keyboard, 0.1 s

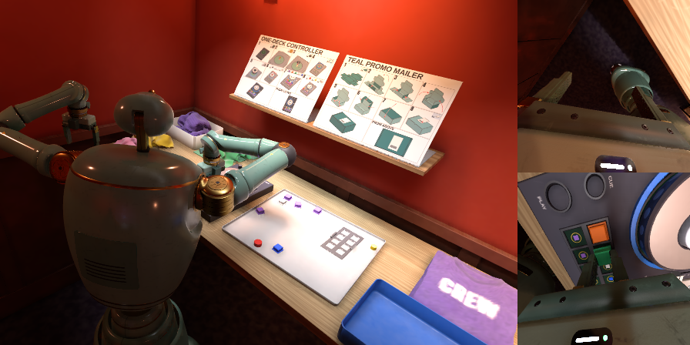R -123 753 1171, 0 100 1, 69 0 73, 25. L -647 627 1217, -1 100 0, 98 1 -18, 110. Base. Camera 826, 5 49 87, 99 -11 0

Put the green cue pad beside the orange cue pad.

R> f4 x25
